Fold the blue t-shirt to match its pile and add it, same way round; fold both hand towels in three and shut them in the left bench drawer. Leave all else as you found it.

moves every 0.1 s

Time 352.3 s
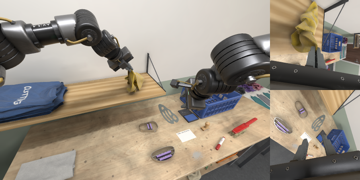C534 R554582347501582557509443582041e607502293 L493561389543572555579441515003e410514319 E506534

L494479493492485490500
L494478493491485489500
L494478492491485489500
L494479492492485490500
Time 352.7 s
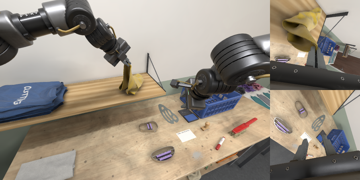C534 R554582347501582557509443582041e607502293 L490552386542572555563433539003e409511317 E506534

L494479491492485490500
L495479490492485490500
L495480490492485490500
L495480489492485489500
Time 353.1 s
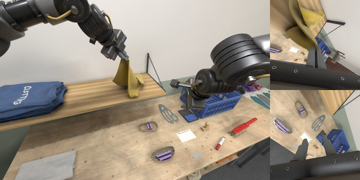C534 R554582347501582557509443582041e607502293 L488543382541572556542430558003e408508314 E506534

L494481489492485489500
L495482488492486489500e496490492
L496481486492486489500e496484487
L497481484492486488500e495483486
